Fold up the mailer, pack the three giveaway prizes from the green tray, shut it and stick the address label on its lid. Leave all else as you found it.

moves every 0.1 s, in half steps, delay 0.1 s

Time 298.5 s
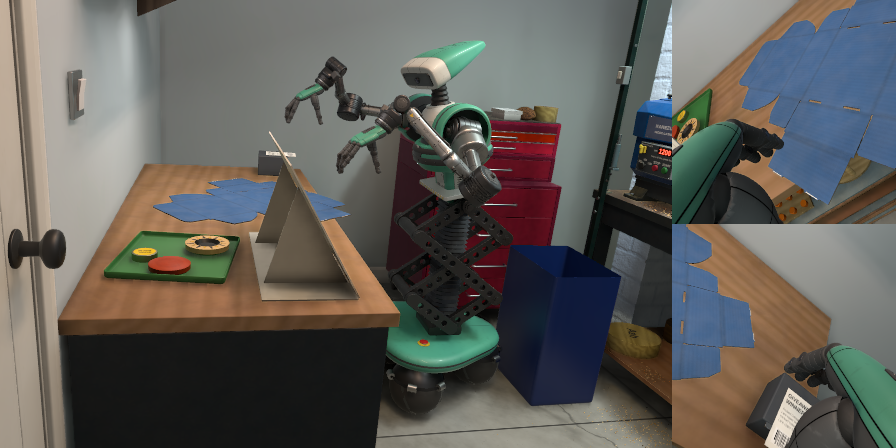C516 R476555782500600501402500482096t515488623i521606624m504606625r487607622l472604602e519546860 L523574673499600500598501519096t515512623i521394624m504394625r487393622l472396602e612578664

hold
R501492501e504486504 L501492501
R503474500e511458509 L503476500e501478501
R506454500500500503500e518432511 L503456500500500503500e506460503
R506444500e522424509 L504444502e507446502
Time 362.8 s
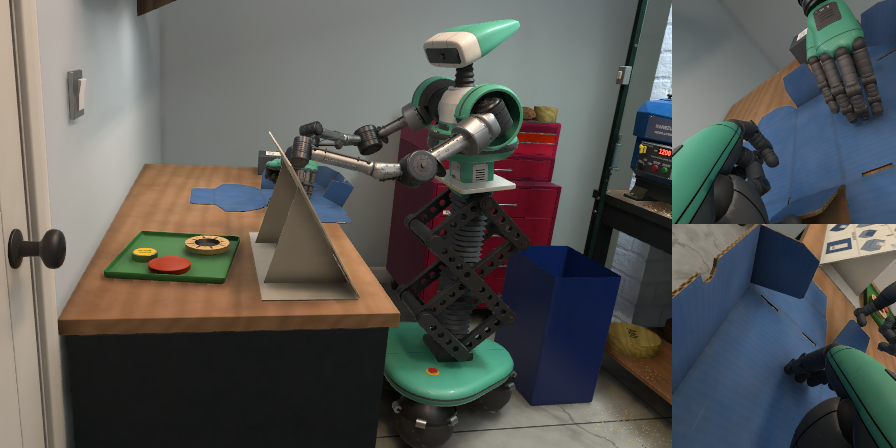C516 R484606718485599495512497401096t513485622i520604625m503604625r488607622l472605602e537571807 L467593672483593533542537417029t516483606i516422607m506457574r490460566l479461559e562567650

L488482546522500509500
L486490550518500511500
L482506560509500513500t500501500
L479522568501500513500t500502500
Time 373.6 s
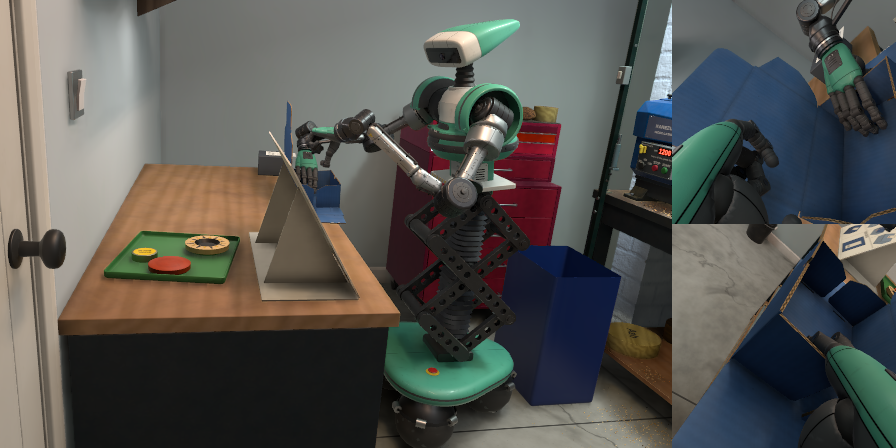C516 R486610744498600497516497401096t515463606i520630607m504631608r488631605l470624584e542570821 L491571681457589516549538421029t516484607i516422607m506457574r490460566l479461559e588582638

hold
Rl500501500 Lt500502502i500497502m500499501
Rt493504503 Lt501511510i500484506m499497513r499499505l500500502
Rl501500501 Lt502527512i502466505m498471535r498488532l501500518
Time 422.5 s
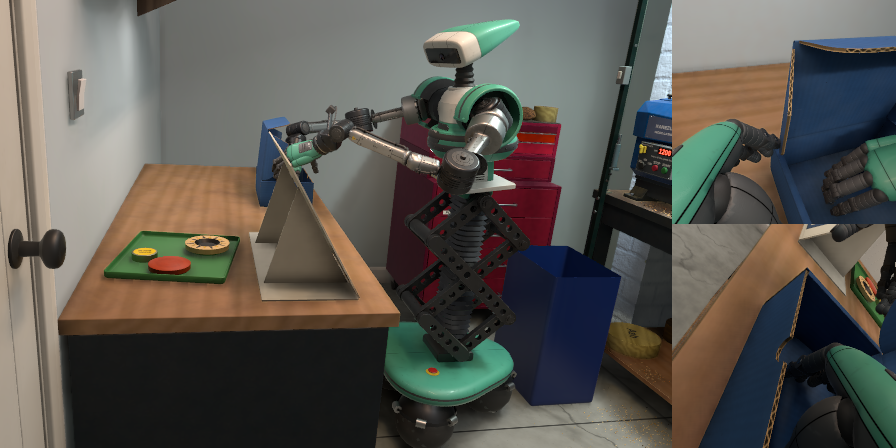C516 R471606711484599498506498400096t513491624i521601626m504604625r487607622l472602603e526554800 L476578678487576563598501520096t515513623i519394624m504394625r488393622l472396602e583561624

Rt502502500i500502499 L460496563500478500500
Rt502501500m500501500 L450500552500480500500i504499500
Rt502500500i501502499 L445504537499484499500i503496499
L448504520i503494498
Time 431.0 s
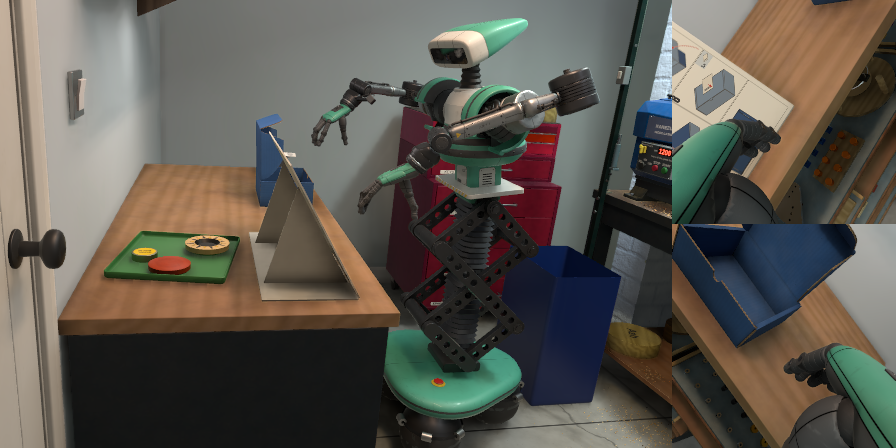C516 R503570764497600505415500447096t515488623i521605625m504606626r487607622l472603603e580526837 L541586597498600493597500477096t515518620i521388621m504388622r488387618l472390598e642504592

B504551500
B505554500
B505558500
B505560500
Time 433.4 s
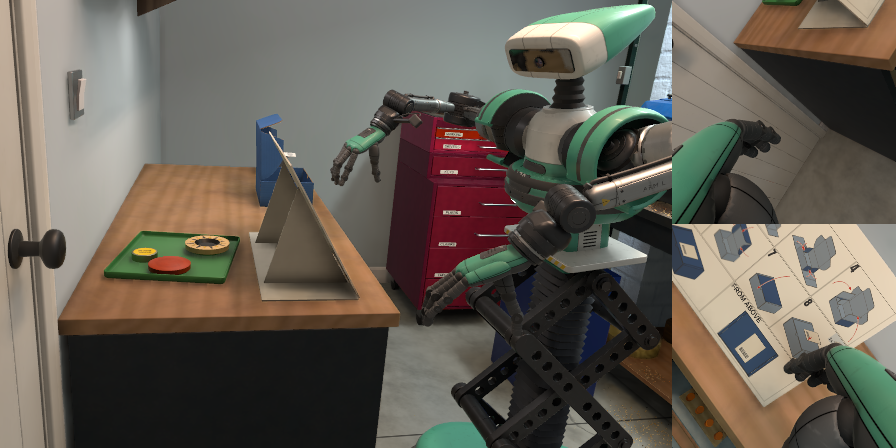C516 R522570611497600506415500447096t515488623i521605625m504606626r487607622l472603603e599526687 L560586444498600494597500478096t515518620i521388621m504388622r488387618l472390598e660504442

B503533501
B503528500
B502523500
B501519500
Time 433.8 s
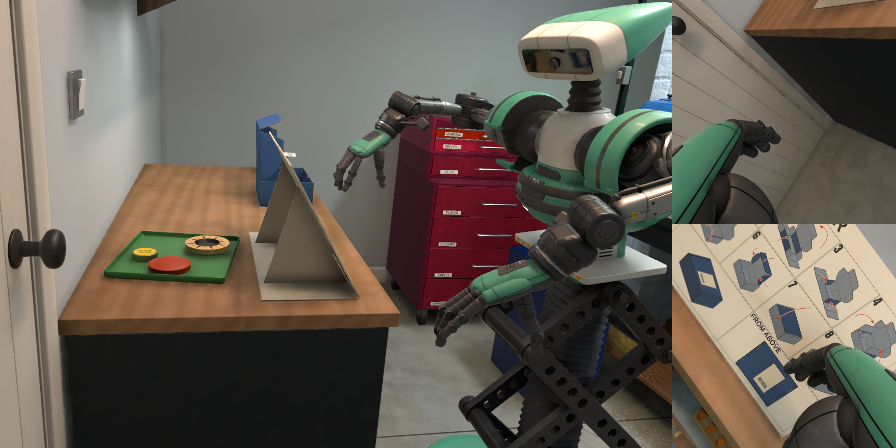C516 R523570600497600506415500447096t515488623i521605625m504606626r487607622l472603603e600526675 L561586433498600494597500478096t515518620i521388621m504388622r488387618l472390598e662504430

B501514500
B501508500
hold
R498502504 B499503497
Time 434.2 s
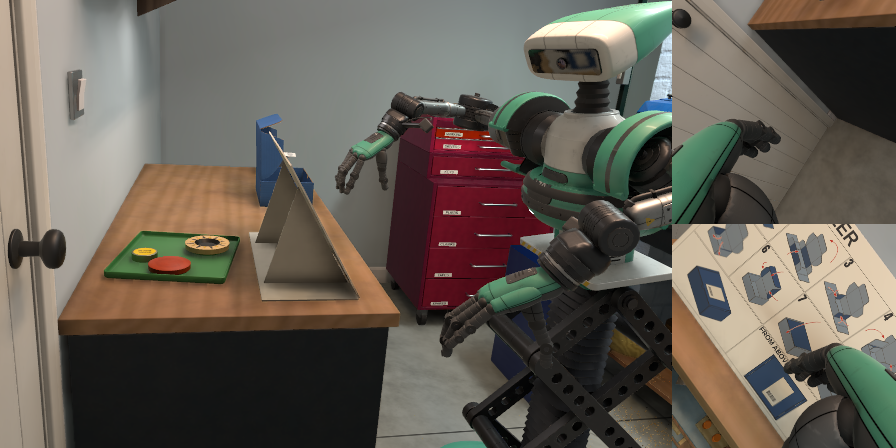C516 R524570595496600506415500447096t515488623i521605625m504606626r487607622l472603603e600526671 L562586428498600494597500478096t515518620i521388621m504388622r488387618l472390598e662504426

B499506491
B498510484
B498514478
B497519472
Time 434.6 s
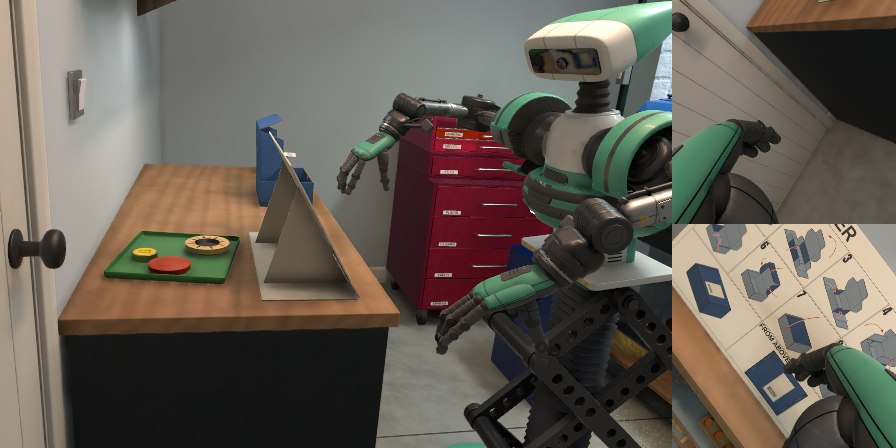C516 R527570597497600506413500450096t515488623i521605625m504606626r487607622l472603603e607526669 L558586429498600493596500474096t515518620i521388621m504388622r488387618l472390598e659504422

B497524465
B497527459
B496530454
B496533449
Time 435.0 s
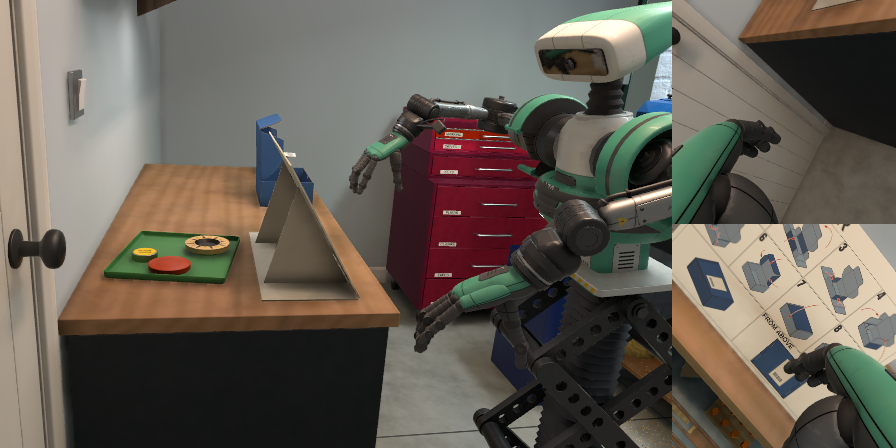C516 R537570599497600506408500460096t515488623i521605625m504606626r487607622l472603603e624526661 L549586428497600494593500463096t515518620i521388621m504388622r488387618l472390598e648504410

B495537443
B496541438
B495544434
B495547430
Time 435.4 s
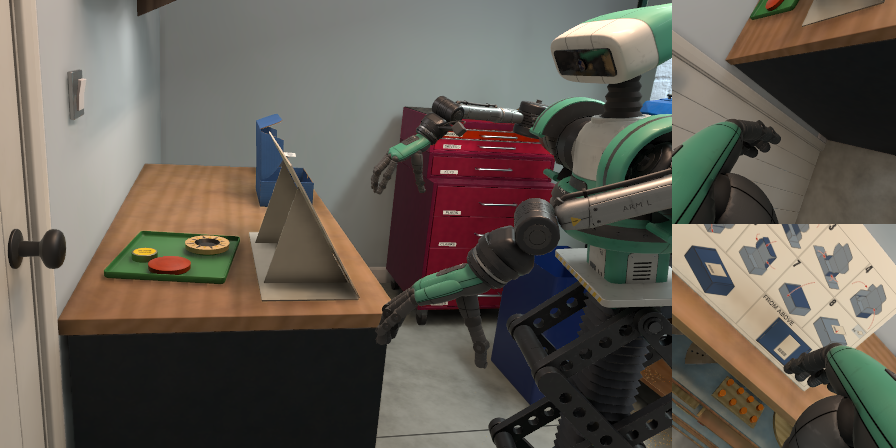C516 R552570600498600506403500477096t515488623i521605625m504606626r487607622l472603603e649526647 L534586430496600494585500447096t515518620i521388621m504388622r488387618l472390598e628504395

B495549426
B495551422
B495553419
B495555417
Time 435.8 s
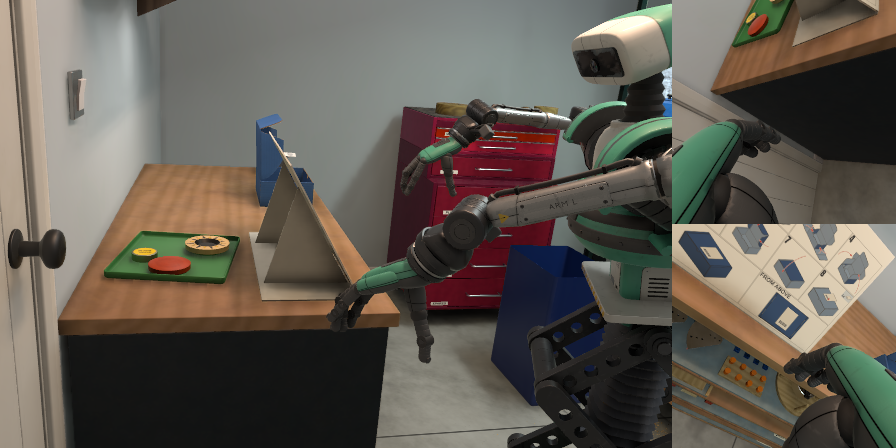C516 R569570599500600507400500496096t515488623i521605625m504606626r487607622l472603603e676526622 L519586435495600495573500432096t515518620i521388621m504388622r488387618l472390598e600504381

B495556415
B495557413
B495559412
B495559411
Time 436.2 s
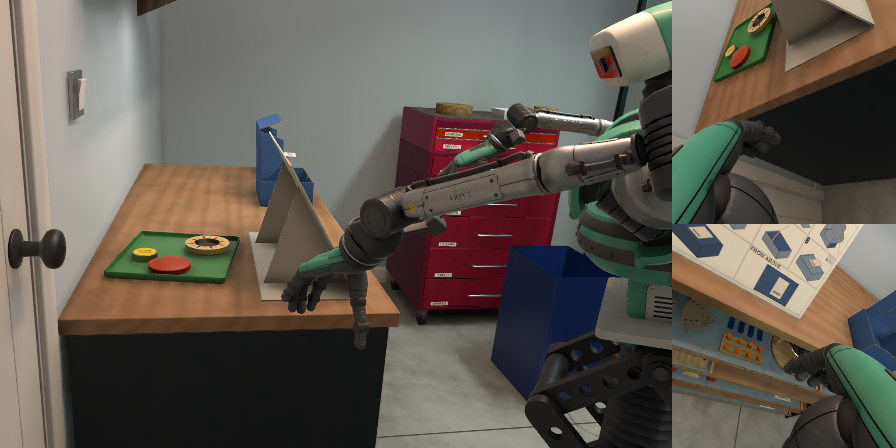C516 R592570591501600506403500524096t515488623i521605625m504606626r487607622l472603603e700526588 L498586448494600497552500414096t515518620i521388621m504388622r488387618l472390598e566504373

B495559410
B495559410
B495559411
B495558413
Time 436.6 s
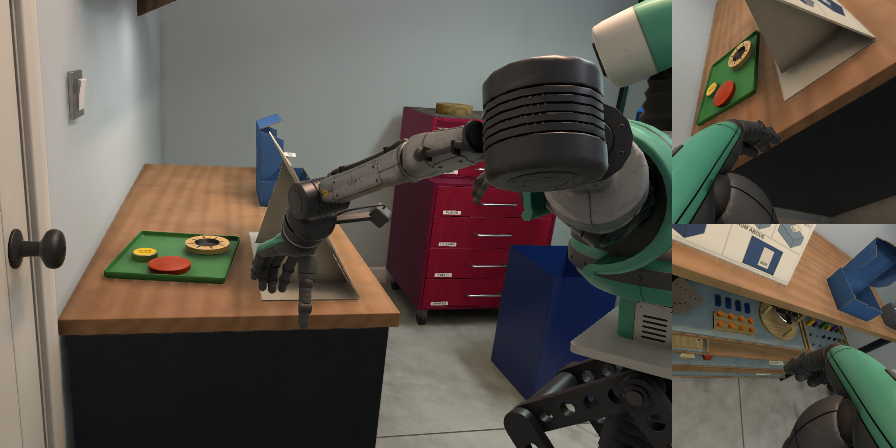C516 R611570578503600506412500548096t515488623i521605625m504606626r487607622l472603603e714526547 L483586464493600498528500404096t515518620i521388621m504388622r488387618l472390598e530504375

B495557414
B495556416
B495554418
B495552421
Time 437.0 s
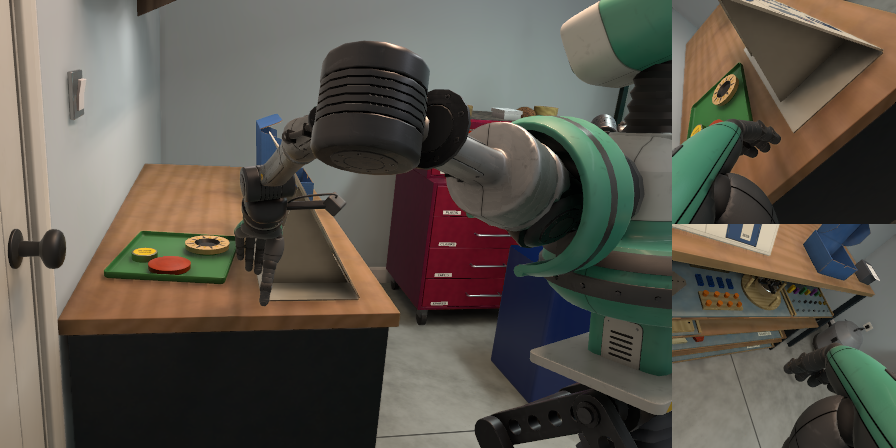C516 R625570561504600505427500568096t515488623i521605625m504606626r487607622l472603603e717526507 L473586482493600500504500400096t515518620i521388621m504388622r488387618l472390598e497504384

B495549424
B495547428
B495545432
B495542437
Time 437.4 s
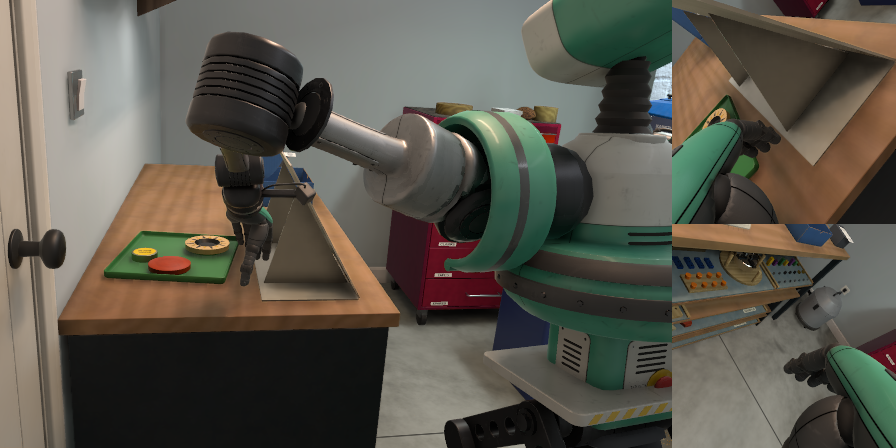C516 R633570547505600504441500581096t515488623i521605625m504606626r487607622l472603603e712526473 L469586498493600501485500401096t515518620i521388621m504388622r488387618l472390598e471504399

B496539441
B496535446
B496532451
B496528458
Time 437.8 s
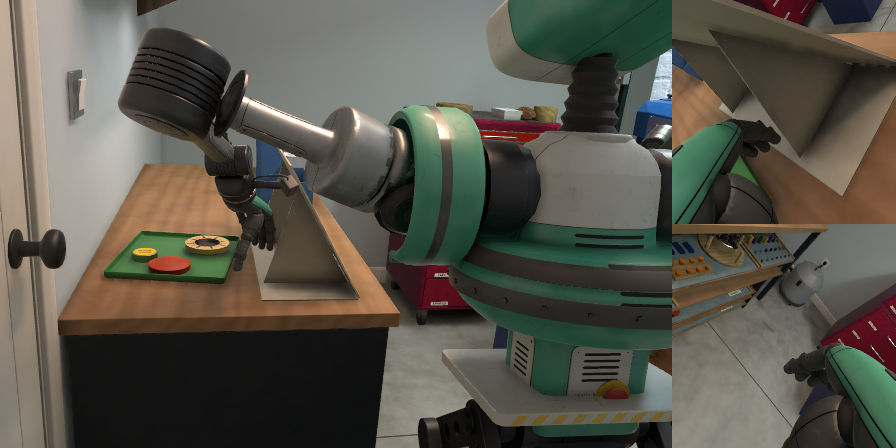C516 R637570534506600503455500589096t515488623i521605625m504606626r487607622l472603603e704526448 L467586512494600502469500405096t515518620i521388621m504388622r488387618l472390598e454504414

B497524463
B497520469
B498516475
B498512482
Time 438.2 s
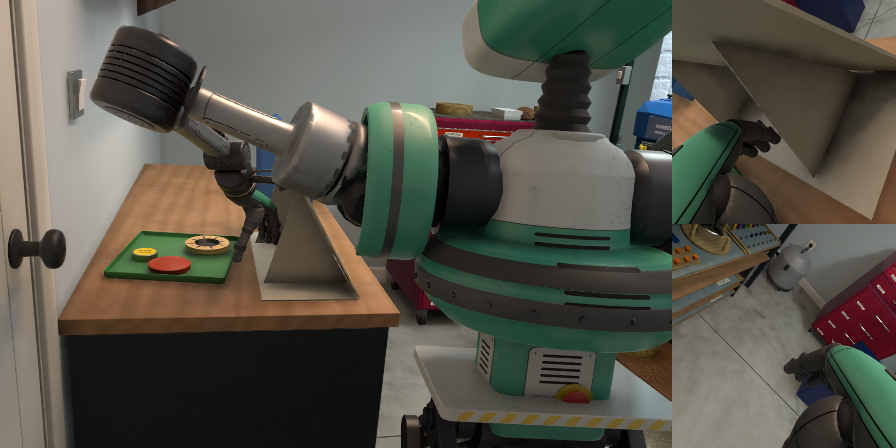C516 R639570525506600502464500593096t515488623i521605625m504606626r487607622l472603603e697526434 L468586521494600503459500409096t515518620i521388621m504388622r488387618l472390598e445504423

B499508488
hold
hold
hold
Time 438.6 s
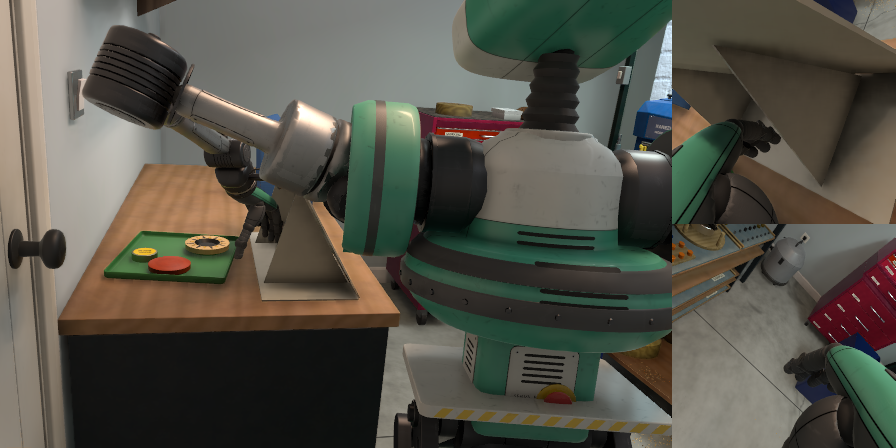C516 R639570522506600502467500594096t515488623i521605625m504606626r487607622l472603603e695526431 L468586523494600503456500410096t515518620i521388621m504388622r488387618l472390598e443504426

hold
hold
hold
L471500494
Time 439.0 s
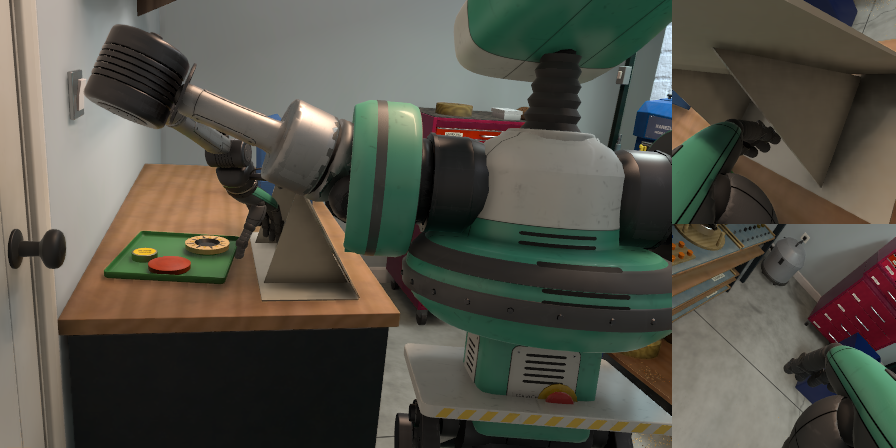C516 R639570522506600502467500594096t515488623i521605625m504606626r487607622l472603603e696526431 L468586523494600503456500410096t515518620i521388621m504388622r488387618l472390598e443504426

L442500493
L427498497
L425500504
L418500521500496500500
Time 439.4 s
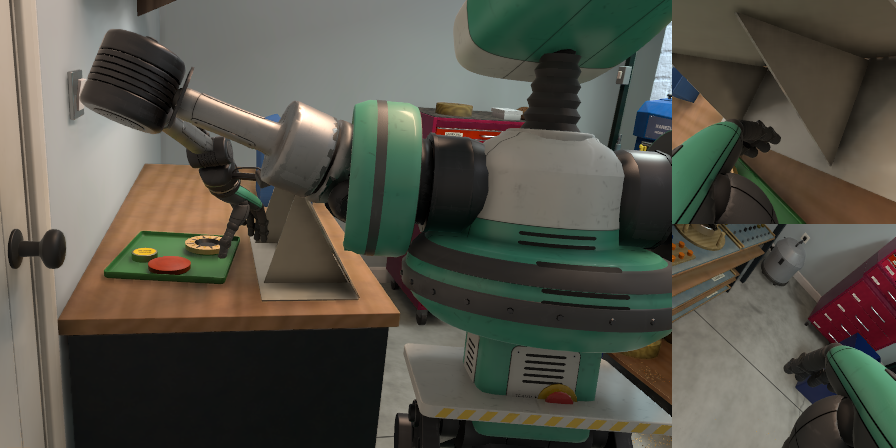C516 R639570522506600502467500594096t515488623i521605625m504606626r487607622l472603603e696526431 L457586522494600503457500410096t515518620i521388621m504388622r488387618l472390598e442507423

L415500537500488500500
L417498557500478500500
L422496569499470501500
L431496579500466503500
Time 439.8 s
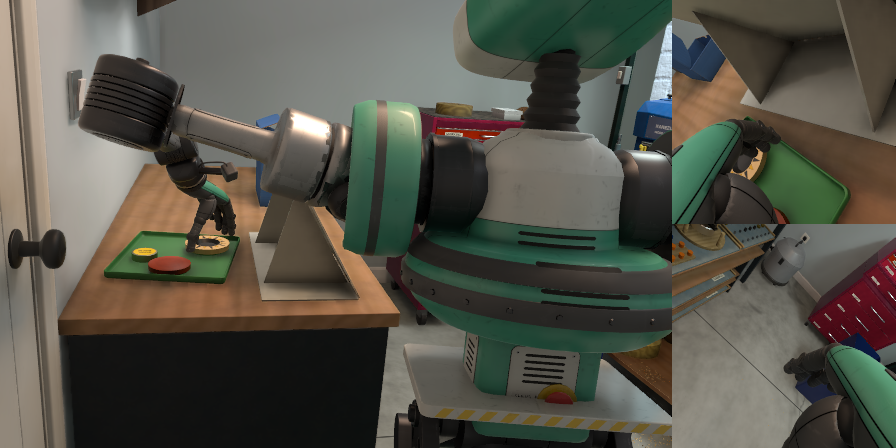C516 R639570522506600502467500594096t515488623i521605625m504606626r487607622l472603603e696526431 L438586533494600502469500405096t515518620i521388621m504388622r488387618l472390598e440516430

L437496585500464503500
L442496588501462501500
L447496590501462501500
L451496591503460503500
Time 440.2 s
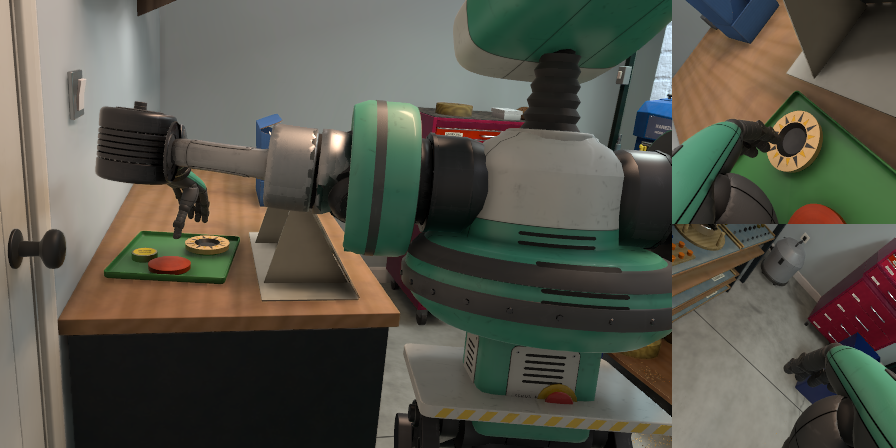C516 R639570522506600502467500594096t515488623i521605625m504606626r487607622l472603603e696526431 L427585548494600500491500400096t515518620i521388621m504388622r488387618l472390598e439535444

L459494586501462504500
L476494557501476504500
hold
hold
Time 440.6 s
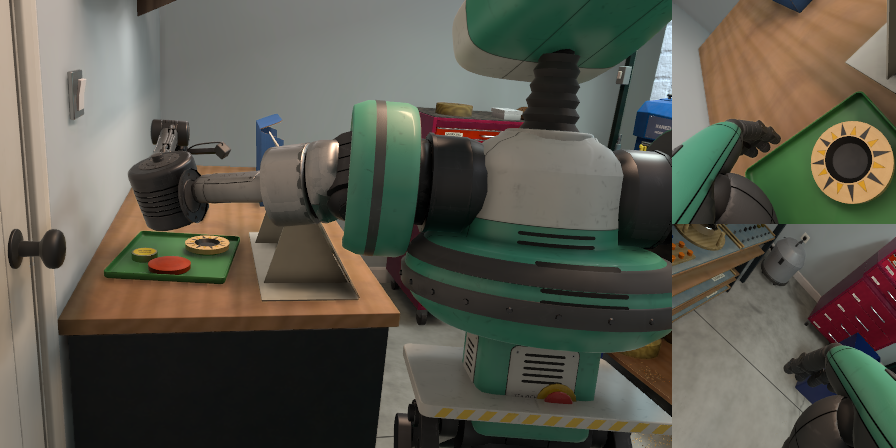C516 R639570523506600502467500594096t515488623i521605625m504606626r487607622l472603603e696526431 L420585562494600499512499401096t515518620i521388621m504388622r488387618l472390598e445545457

L499496499501500501500
hold
hold
L501500501
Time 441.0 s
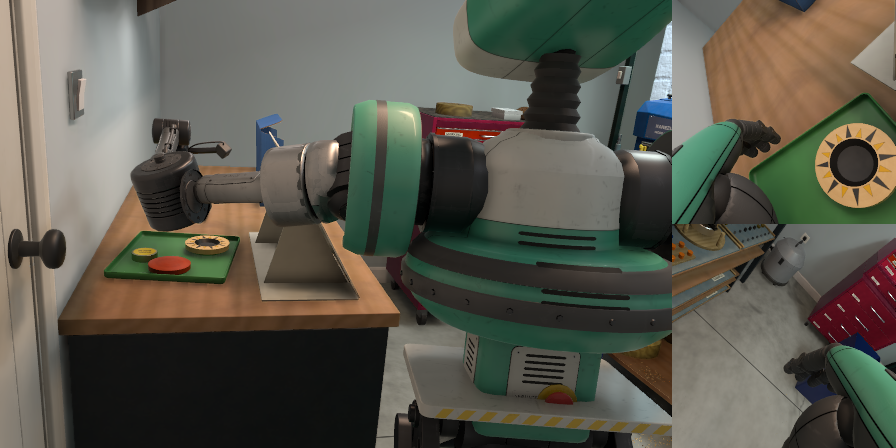C516 R639570522506600502467500594096t515488623i521605625m504606626r487607622l472603603e696526431 L420585562493600499512500401096t515518620i521388621m504388622r488387618l472390598e445545457

hold
L517506506500496500500r500501500l500501500
L544520522500488500500
L564538531500484500500
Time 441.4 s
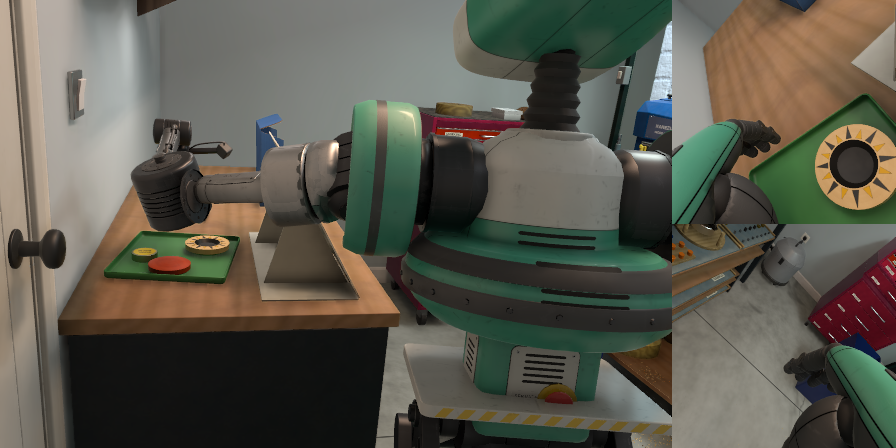C516 R639570522506600502467500594096t515488623i521605625m504606626r487607622l472603603e696526431 L424587564493600499516500401096t515518620i521388621m504388622r488388618l472391599e445546458

L564552531500484500500l500499500
L546562523500488500500t500499501i500501500m500501500r500503502l500502502
L522570509500494500500t500489503i500506502m500504501
L504562502t500498501i500502501m500502501r500500501l500501501
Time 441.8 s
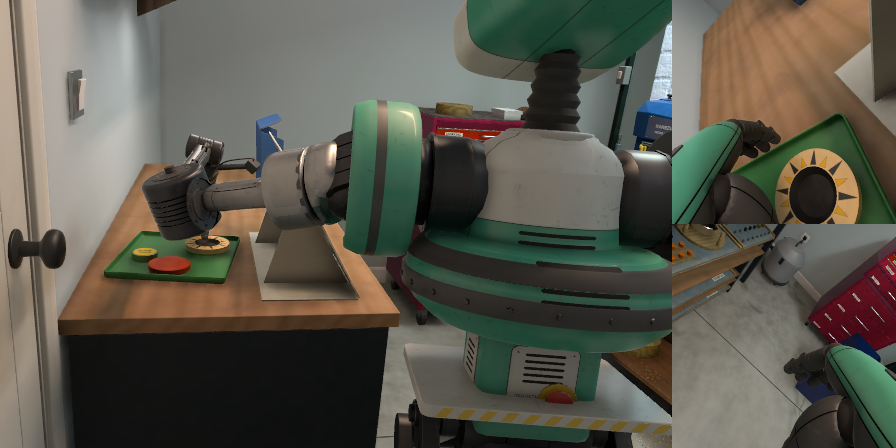C516 R639570523506600502467500594096t515488623i521605625m504606626r487607622l472603603e696526431 L433597569493600498524500403096t515517620i521389621m504388622r488389619l472391599e448552462

L499548499t500490502i500504501m500502500r500501501l500501501
L499528499t501476504i500511503m500506501
Lt500503499i500499500m500501501
Lt500501500i500497499m500499500r500503501l500503502
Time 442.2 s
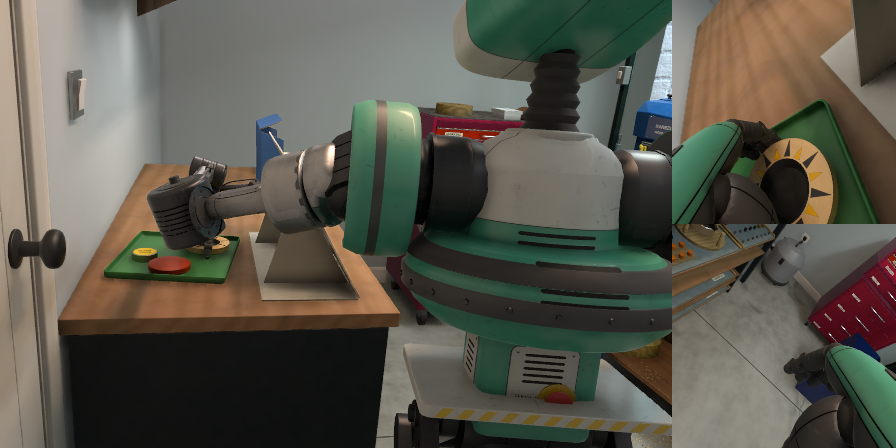C516 R639570522506600502467500594096t515488623i521605625m504606626r487607622l472603603e696526431 L433605569493600499524501403096t514507623i521396623m504392623r488390620l472393601e449554461

Lt501502500
L499510501t501496501i500501500m501500500r499499500l500499499
Lt501494501i500502501
Lt500493501i500503501m500501501
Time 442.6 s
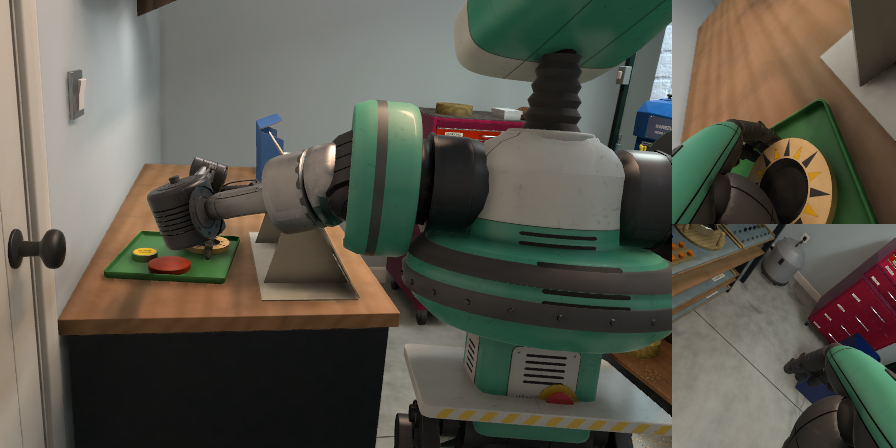C516 R639570522506600502467500594096t515488623i521605625m504606626r487607622l472603603e696526431 L433605569493600499524501403096t515510623i521393622m504392622r488392621l472395602e449554461

Lt500492502i500503501r500503501l500501500
Lt500485504i500510504m500509503r500507501l500503502
Lt501484504r500510501l500504502
Lt501483504i500509504m500509503
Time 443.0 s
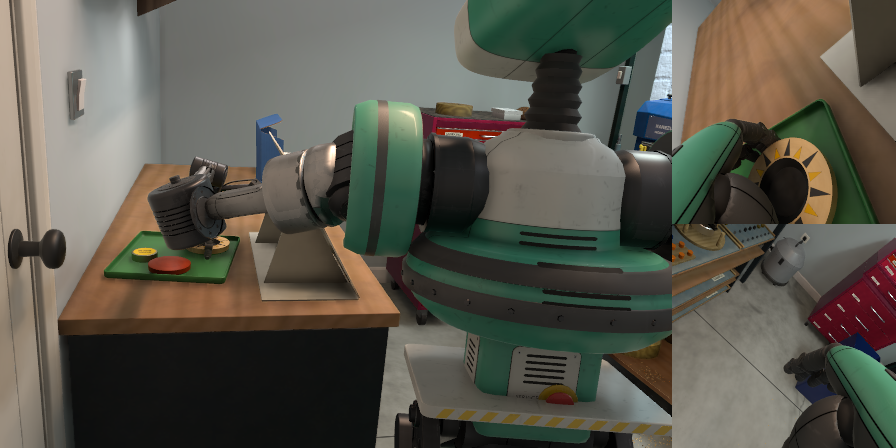C516 R639570522506600502467500594096t515488623i521605625m504606626r487607622l472603603e696526431 L433605569493600499524501403096t514508624i521395624m504393624r487396622l473399604e449554462

Lt501483504i499512504m500506502
L500514497i499514504m500504501
Lt502484503i499514504m501501500
Lt502490503i499510504m501498500
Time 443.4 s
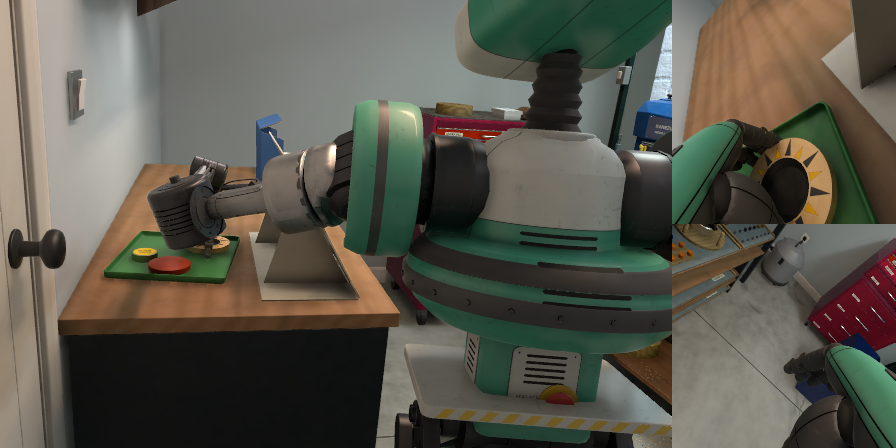C516 R639570522506600502467500594096t515488623i521605625m504606626r487607622l472603603e696526431 L433604569493600500524501403096t514509624i521392623m503397625r487401622l473401605e449554461

Lt502493502i499509503
hold
L499516499
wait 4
L500510497t501496502i500505502
L500504497t500499500i500499500
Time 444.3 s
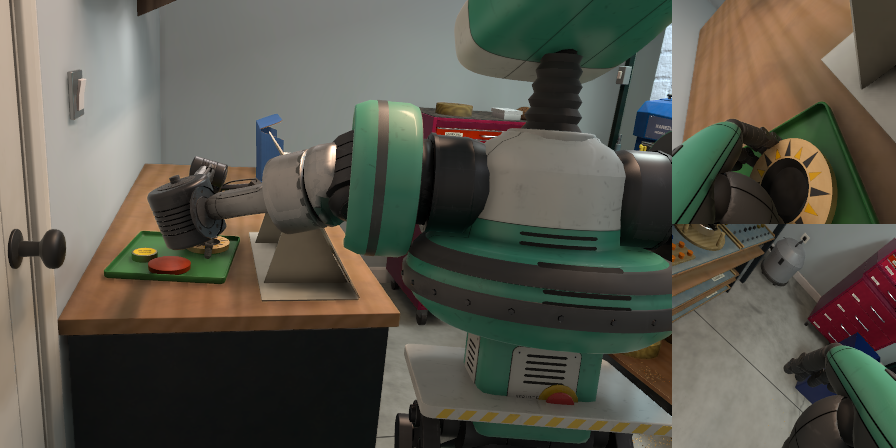C516 R639570522506600502467500594096t515488623i521605625m504606626r487607622l472603603e696526431 L433604569493600500524502403096t514510624i521392623m504395625r487401622l473401605e449554461

Lt500501500m500499500r500499500l500499499
Lt501498501i500503501m500503500r500502500l499495498
Lm500505500r500504500l499497499
L499506499t501498501l500498499
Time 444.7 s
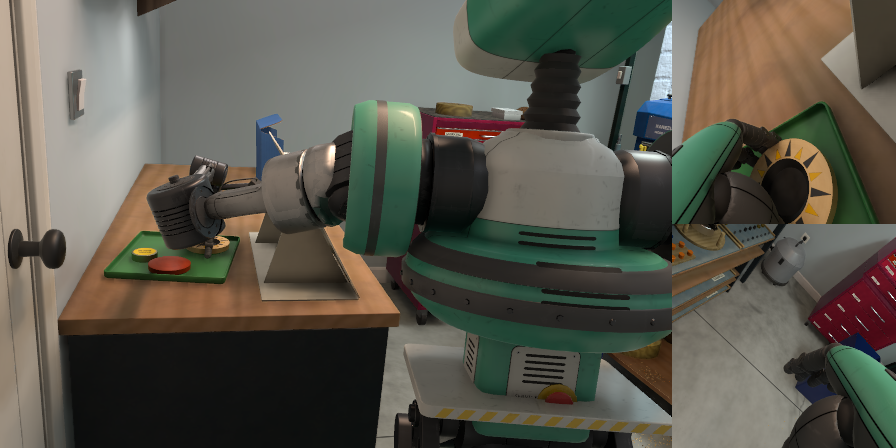C516 R639570522506600502467500594096t515488623i521605625m504606626r487607622l472603603e696526431 L433604569493600499524501403096t515512623i521391623m504397625r487402622l472397603e449554461

L499512499t500499500m500505500r500504500l500501501
L500516497t500491502i500506502m500502500r500498500l501504502
Lt500489503i500505502
L500516497t501488504m500501501
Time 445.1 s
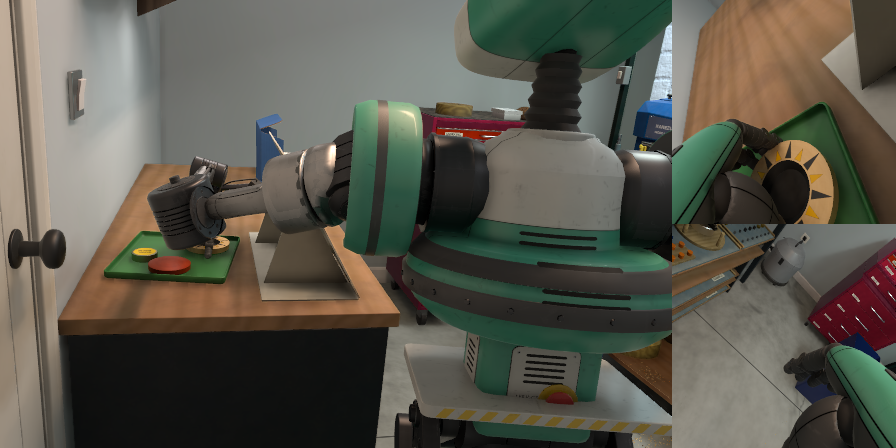C516 R639570522506600502467500594096t515488623i521605625m504606626r487607622l472603603e696526431 L433604569493600500524502403096t514514622i521392624m504399625r487403622l472400605e449554461

hold
hold
hold
hold
L499506499
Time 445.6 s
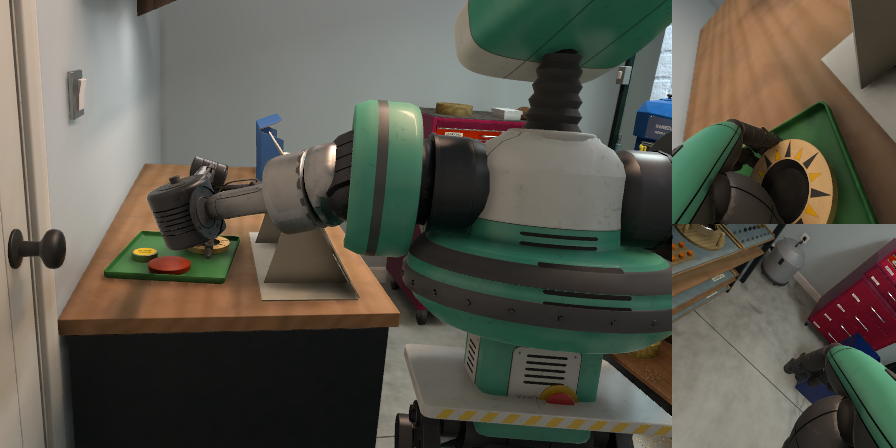C516 R639570522506600502467500594096t515488623i521605625m504606626r487607622l472603603e696526431 L433604569493600500524502403096t515511623i521392624m504398625r487402622l473401605e449554461

L497496497
L494476497t501493502m500503500
L490456498
L487452498
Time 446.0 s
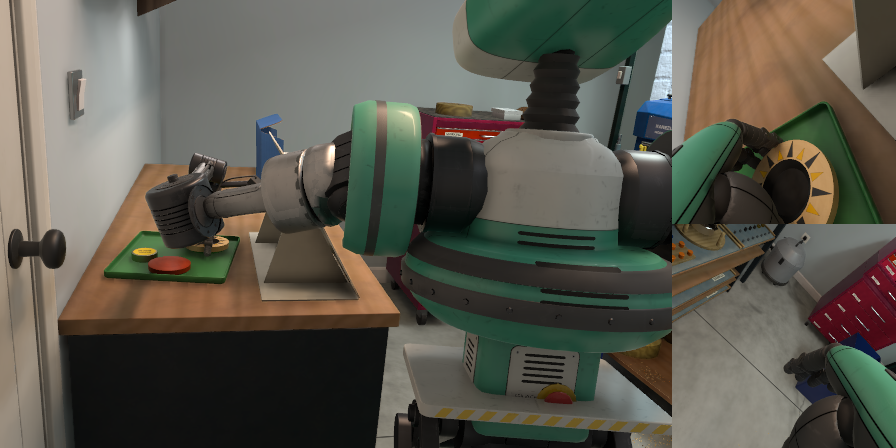C516 R639570523506600502467500594096t515488623i521605625m504606626r487607622l472603603e696527431 L432600569493600499524500403096t515509624i521395624m504398625r487402622l473401605e448552461

L489462494t499491502i499505501m500507500r500501500l500502501
L489470494t499492502i500506502r500502500l500503501e493482495
L487472495t500491501i500506501m500504500r500503500l500503502
L485474495t500502498i500503499m500503500r500504500l500496498
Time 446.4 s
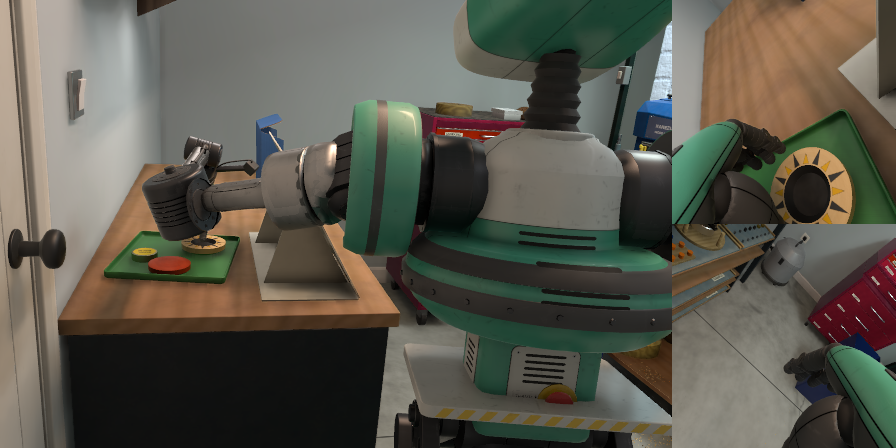C516 R639570523506600502467500594096t515488623i521605625m504606626r487607622l472603603e696526431 L429592567493600499524500403078t515497627i521403627m504405625r487404622l472404606e447549461

L489480494t500505498i500501499m500505500r500504500l500498499
Lt500504498i500501499m500505500r500504500l500501500
Lt500498499i500504500m500505500r500505500l500497499
Lm500505500r500505500
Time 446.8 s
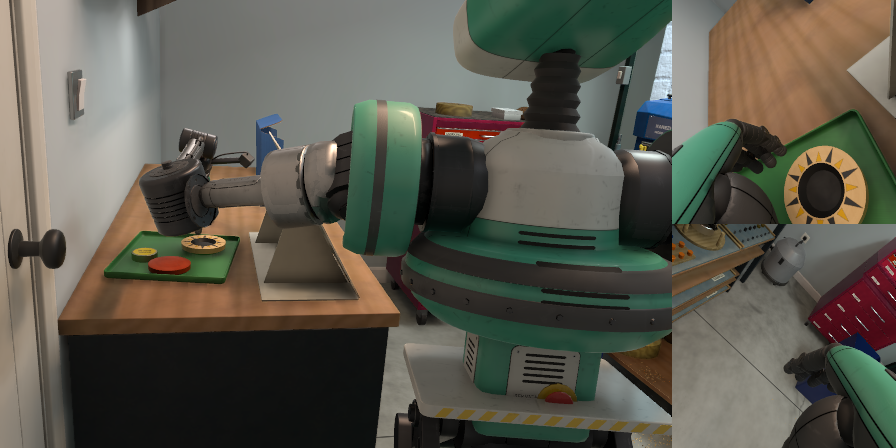C516 R639570522506600502467500594096t515488623i521605625m504606626r487607622l472603603e696526431 L428590567493600498524500403076t515500624i521406626m504411625r487410622l472400605e447548460

L500500500t500495500i500504500m500505500r500505500l500495498
Lt500494500i500504500m500505500r500505500l500499500
L499498499t500494500i500504500m500505500r500505500
L493488495t500495500i500504500m500505500r500505500l500503502
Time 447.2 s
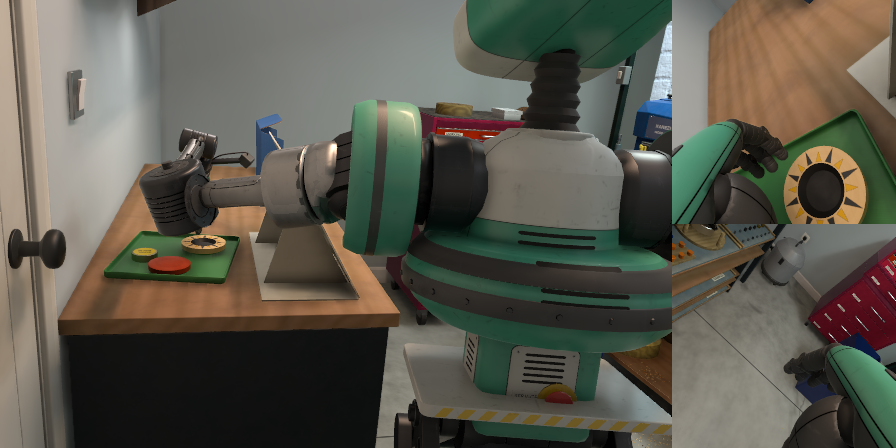C516 R639570522506600502467500594096t515488623i521605625m504606626r487607622l472603603e696526431 L428590567493600498524500403066t515494624i521411626m504416625r487415622l472398604e446548460

L486478491t500495500i500504500m500505500r500505500l499500500
L482474489t500495500i500504500m500505500r500505500l500501501
L481478488t500495500i500504500m500505500r500505500l500504502
R501500501 L478486485t500496500i500505500m500505500r500505500
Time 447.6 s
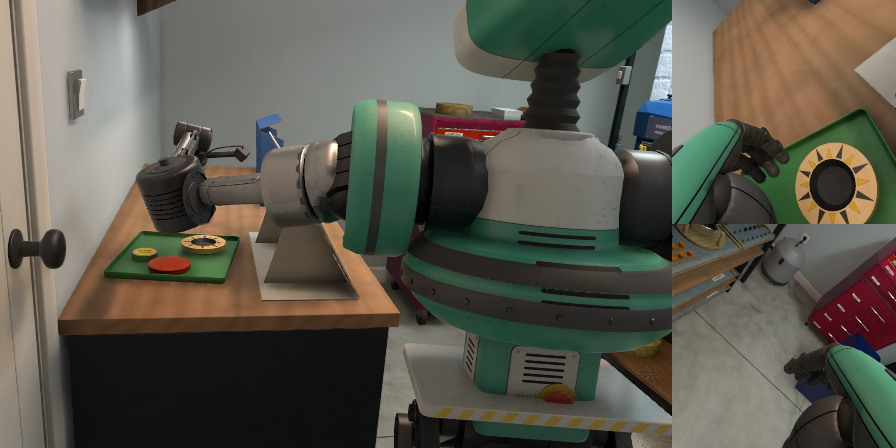C516 R639570522506600502467500594096t515488623i521605625m504606626r487607622l472603603e696526431 L424586564493600499524500403053t515488624i521416626m504424625r487422622l472402606e445546459

L478490482t500496500i500505500m500505500r500505500
R500500500 L486494488t500496500i500505500m500505500r500505500l500504502
L496498496t500496500i500505500m500505500r500505500l500504502
Lt500497500i500505500m500505500r500505500l500504502
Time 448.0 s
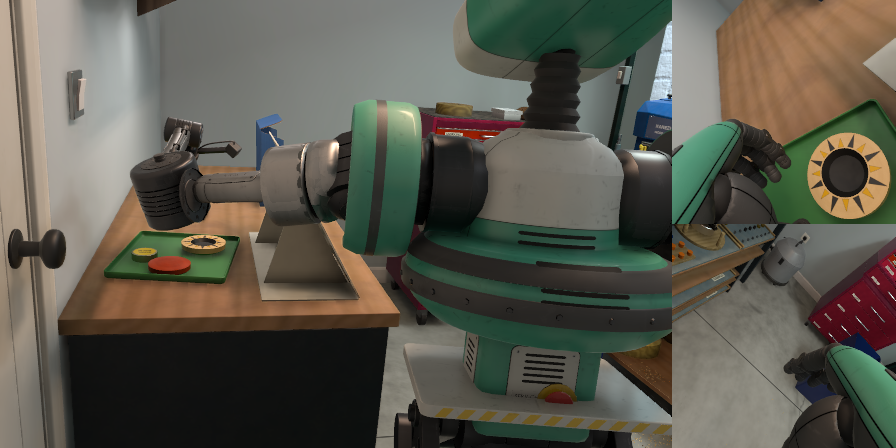C516 R639570523506600502467500594096t515488623i521605625m504606626r487607622l472603603e696526431 L422585562493600498524500403044t515484624i521422626m504429625r487428622l472406608e444545457

Lt500497500i500505500m500505500r500505500l501505502
Lt500497500i500505500m500505500r500506500l500505501
Lt500496500i500505500m500505500r500506500l500506501
Lt500496500i500506500m500505500r500506500l500504500
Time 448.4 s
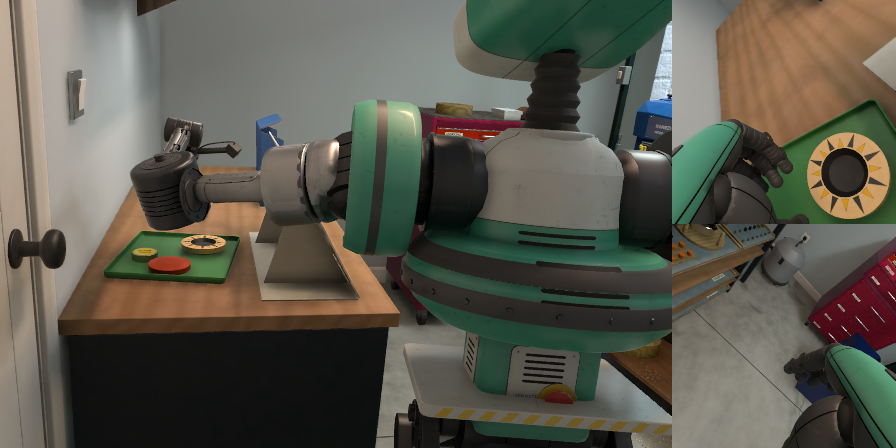C516 R639570523506600502467500594096t515488623i521605625m504606626r487607622l472603603e696526431 L422585562493600498524500403034t515480624i521428626m504435625r487435622l472413609e444545457

Lt500496500i500506500m500505500r500506500l500504500
Lt500496500i500506500m500505500r500506500l500504500
Lt500496500i500506500m500505500r500506500l500504500
Lt500496500i500506500m500505500r500506500l500504500
